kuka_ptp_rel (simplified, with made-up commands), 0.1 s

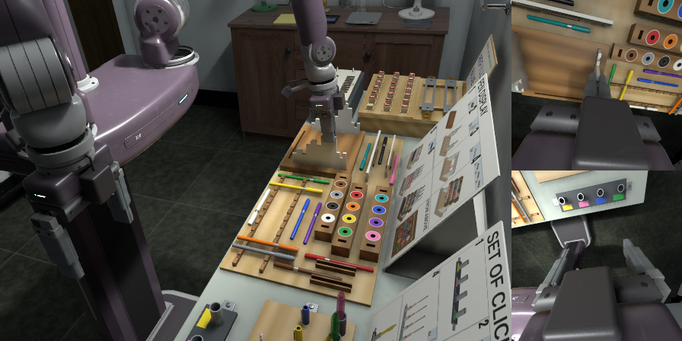R joints 39 -2 21 131 0 29 -39, 251 -342 1095, 0 0 -100, 0 -100 0, 94. L joints 16 32 38 96 21 6 -38, 421 283 921, 14 0 -99, -1 -100 0, 5. Torso joints 818. Base. Camera 612 -634 1459, -33 76 -56, 93 35 -8

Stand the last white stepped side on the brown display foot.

R: PTP_REL {A1 0.10, A2 -0.05, A3 0.01, A4 0.05, A5 0.04, A6 -0.02, A7 -0.13}
L: PTP_REL {A1 0.02, A2 0.16, A3 0.15, A4 -0.25, A5 0.22, A6 -0.08, A7 -0.24}
L: GRIP(0.4)
